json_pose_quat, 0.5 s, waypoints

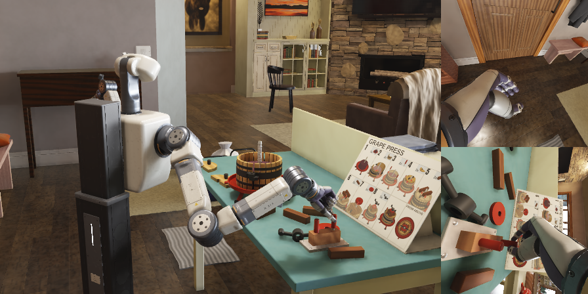R 219 -733 97, 23 -62 -75, 94 34 0, 2, tips 15 36 124, 16 61 125, 7 44 71, -10 40 62, -21 39 56. L 494 684 263, 57 38 -73, 72 -66 23, 27, tips 15 -26 125, 21 -67 125, 4 -67 125, -12 -68 121, -27 -70 109. Base. Camera -1202 -1196 714, 82 52 -25, 54 -84 0
{"right": {"position": [0.219, -0.733, 0.097], "rotation": [0.291, 0.538, 0.765, -0.203], "gripper": 0.002, "thumb": [0.015, 0.036, 0.124], "index": [0.016, 0.061, 0.125], "middle": [0.007, 0.044, 0.071], "ring": [-0.010, 0.040, 0.062], "little": [-0.021, 0.039, 0.056]}, "left": {"position": [0.494, 0.684, 0.263], "rotation": [0.046, -0.833, -0.411, -0.368], "gripper": 0.027, "thumb": [0.015, -0.026, 0.125], "index": [0.021, -0.067, 0.125], "middle": [0.004, -0.067, 0.125], "ring": [-0.012, -0.068, 0.121], "little": [-0.027, -0.070, 0.109]}, "base": [0.000, 0.000, 0.000]}

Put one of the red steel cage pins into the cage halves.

{"right": {"position": [0.233, -0.698, 0.151], "rotation": [0.304, 0.487, 0.798, -0.184], "gripper": 0.000, "thumb": [0.017, 0.052, 0.118], "index": [0.019, 0.045, 0.119], "middle": [0.007, 0.044, 0.066], "ring": [-0.010, 0.041, 0.058], "little": [-0.021, 0.039, 0.053]}, "left": {"position": [0.494, 0.685, 0.263], "index": [0.021, -0.068, 0.126], "middle": [0.004, -0.068, 0.125], "ring": [-0.012, -0.069, 0.121]}}
